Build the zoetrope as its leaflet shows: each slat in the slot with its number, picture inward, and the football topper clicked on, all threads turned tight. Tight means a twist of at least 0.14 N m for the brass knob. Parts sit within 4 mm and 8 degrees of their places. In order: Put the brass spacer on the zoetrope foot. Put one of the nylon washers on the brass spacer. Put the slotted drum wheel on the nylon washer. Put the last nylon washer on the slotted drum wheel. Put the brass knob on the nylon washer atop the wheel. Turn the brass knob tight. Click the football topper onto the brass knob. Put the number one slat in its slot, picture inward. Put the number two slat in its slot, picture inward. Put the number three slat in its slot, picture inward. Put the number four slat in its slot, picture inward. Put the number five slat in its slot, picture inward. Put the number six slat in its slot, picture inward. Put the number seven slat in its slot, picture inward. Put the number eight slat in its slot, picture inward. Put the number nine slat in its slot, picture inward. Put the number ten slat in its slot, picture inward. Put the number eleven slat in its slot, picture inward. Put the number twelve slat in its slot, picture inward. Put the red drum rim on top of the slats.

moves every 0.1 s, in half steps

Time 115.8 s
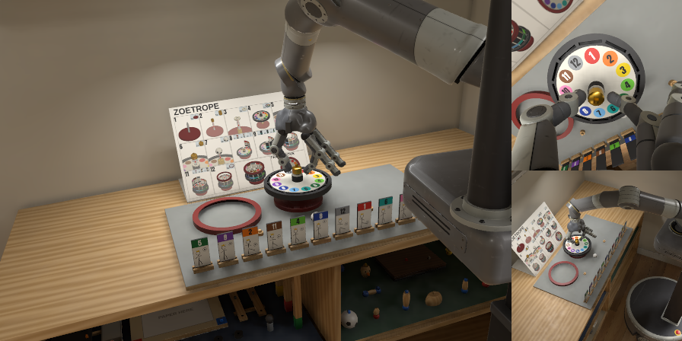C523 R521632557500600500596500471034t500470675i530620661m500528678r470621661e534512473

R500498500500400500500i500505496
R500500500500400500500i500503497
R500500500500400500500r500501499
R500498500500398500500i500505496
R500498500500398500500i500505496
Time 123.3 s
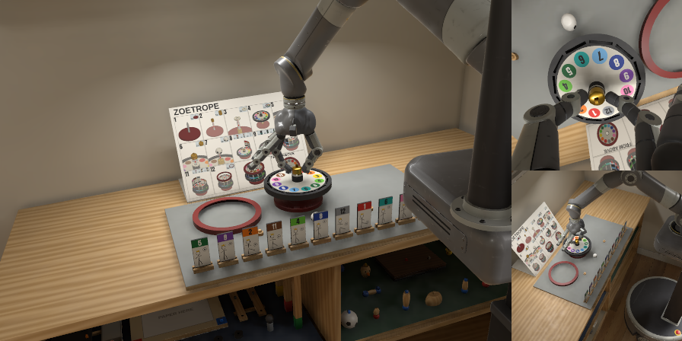C523 R521633557500600500402500519027t500474676i530625657m500524678r470625656e564502493

R500500500500518500500t500504500m500496500
R500500500500542500500t500499500m500496500
R500500500500566500500t500505499m500493498r500499501
R500500500500586500500t500518493i500497503m500474488r500494505e466502481
R500500500500596500500t500530486i500493506m500458477r500493506
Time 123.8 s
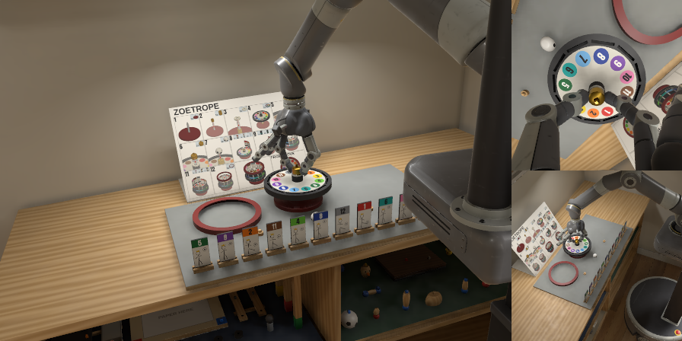C523 R521633557500600500428500570021t500476675i530623658m500521677r470622659e559502490

R500498500500596500500t500533483i500491508m500453471r500493506
R502496501500596500500t500533483i500492506m500453472r500492506
R502496501500596500500t500532484i500492506r500492506
R502496501500596500500i500493505r500492506
R502496501500596500500r500492505
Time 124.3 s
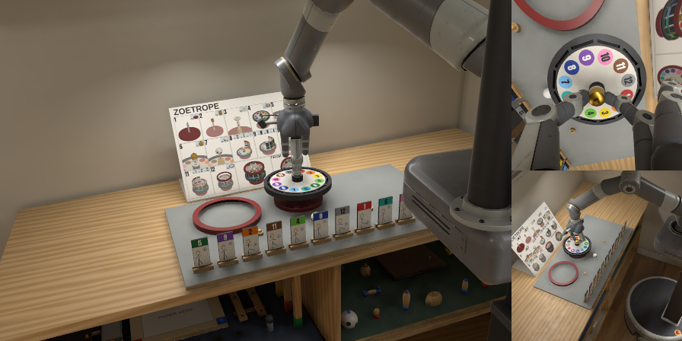C523 R521633557500600500514500599019t500477675i530607671m500520677r470611668e551503485

R503496500500596500500r500492505
R503496500500596500500i500501499r500492505
R503496500500594500500r500492505
R503496500500594500500
R503496500500578500500
